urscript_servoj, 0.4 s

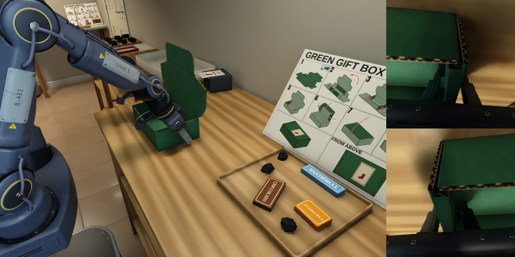R joints -38 38 -30 102 -23 25 31, 550 -122 20, 45 -3 -89, 0 100 -4, 34. L joints -37 37 -27 102 -26 26 34, 549 115 20, 45 3 -90, 0 100 3, 34. Torso joints 378. Base. Camera 251 -764 478, 39 76 -52, 87 -49 -6
servoj([-0.6626, 0.6562, -0.5173, 1.7798, -0.4011, 0.4359, 0.5443]) # right
rq_move(176) # right
servoj([-0.6454, 0.6518, -0.4758, 1.7766, -0.4480, 0.4483, 0.5882]) # left
rq_move(176) # left
set_torso([0.378])
set_base([0.000, 0.000, 0.0000])

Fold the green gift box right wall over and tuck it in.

servoj([-0.6545, 0.5927, -0.5002, 1.7876, -0.3922, 0.4434, 0.5196]) # right
servoj([-0.6421, 0.5966, -0.4640, 1.7803, -0.4385, 0.4523, 0.5732]) # left
set_base([0.000, 0.000, -0.0001])
